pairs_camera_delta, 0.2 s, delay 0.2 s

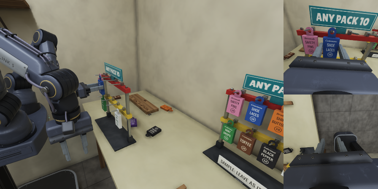R -201 180 456, 2 92 38, -84 22 -49, 40. L -238 -48 831, 84 -22 50, 54 31 -78, 50. Base. Camera 559, -2 -92 -38

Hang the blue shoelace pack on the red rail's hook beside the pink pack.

R: position x=+0 y=+0 z=+0 | L: position x=+19 y=-2 z=+13 rotation rx=+0.0 ry=+0.1 rz=+0.0 grip=-5 | base forward=+0 left=+0 turn_left=+0.0
